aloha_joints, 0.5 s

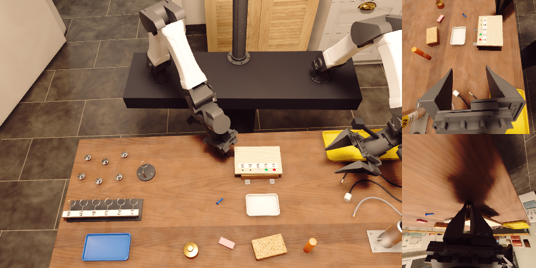R joints 36 20 123 7 81 -8, 364 -53 19, 31 41 -85, -73 68 6, 9. L joints -18 29 94 61 45 81, 455 270 144, 17 -69 -71, -98 -20 -4, 75. Camera 937 -18 1008, -54 -10 -83, -6 100 -7
[-0.314, 0.504, 1.647, 1.062, 0.787, 1.406, 1.00, 0.633, 0.344, 2.142, 0.127, 1.422, -0.133, 0.12]

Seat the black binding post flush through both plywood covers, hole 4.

[-0.314, 0.504, 1.647, 1.062, 0.787, 1.406, 1.00, 0.511, 0.379, 1.882, 0.332, 1.211, 0.353, 0.00]
